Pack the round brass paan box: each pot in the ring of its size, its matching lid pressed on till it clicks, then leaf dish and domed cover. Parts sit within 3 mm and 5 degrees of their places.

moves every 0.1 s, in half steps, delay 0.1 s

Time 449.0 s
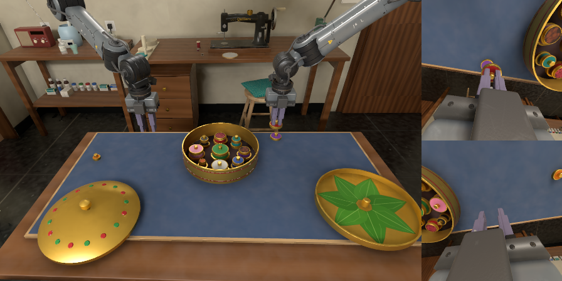C537 R439628429501600500400501505028e383534488 L552632443500600500400500505011e624524429

R395524486499500502500e507480528 L398496496
R393526483e489486502 L395498497
R394528482e482490491 L395500497
R399530485e478494486 L397500497
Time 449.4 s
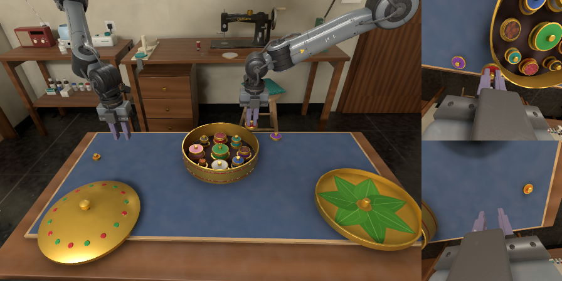C537 R415634426500600500400500505028e382531491 L529632442500600500400500505011e611539429

R405530486e475494481 L403502499
R414528486 L410502498
R432524489 L429502496
R451518493 L452504498
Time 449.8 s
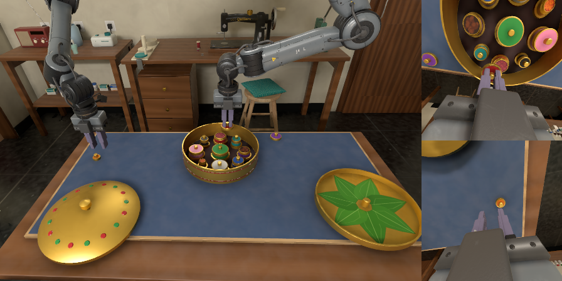C537 R396640423500600500400500505028e377530487 L509632442500600500400500504011e596551433

R476510496 L477502500
L492500499
hold
R500500500
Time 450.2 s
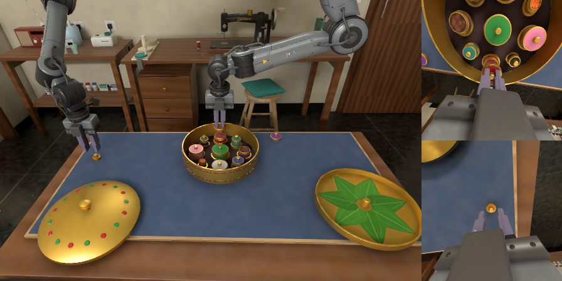C537 R393641422500600500400500505028e377530486 L506633442500600500400500505011e593553434

hold
L502514501
L502530501
L500532500
L500526500
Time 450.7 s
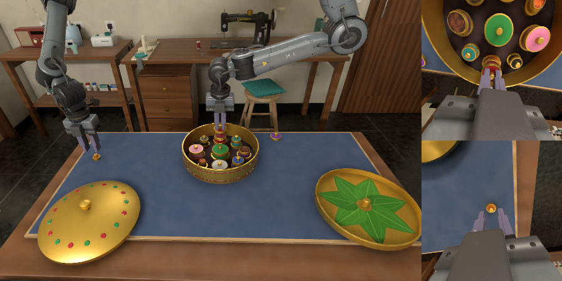C537 R393641422500600500400500505028e377530486 L506637442500600500400500505011e592554434

L500520500
L500514500
L500512500
L498512499
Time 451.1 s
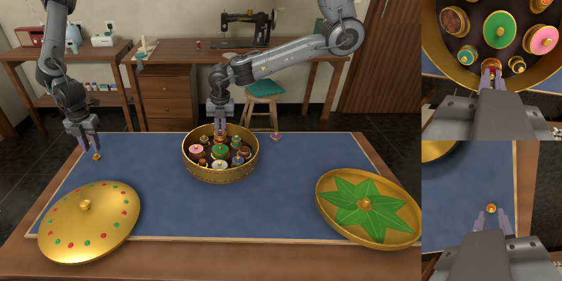C537 R393641422500600500400500505028e377530486 L506641442500600500400500505011e591554434

L500514500
L500516500
L500520500
L500526500
